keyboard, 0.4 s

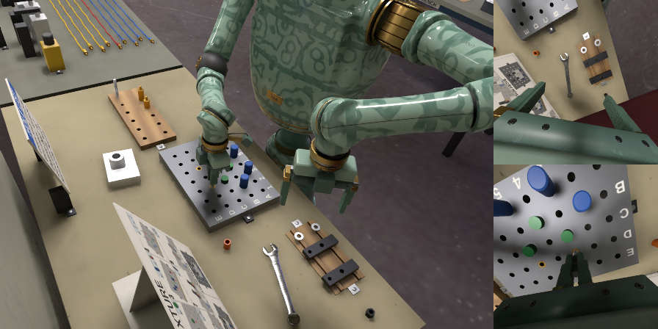R -19 759 722, -1 100 0, 42 0 -91, 8. L 194 575 499, 1 100 0, 99 -1 -10, 110. Base. Camera 1681, 7 69 72, 99 -10 0

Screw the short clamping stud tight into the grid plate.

R> a1 k1 e37 z12
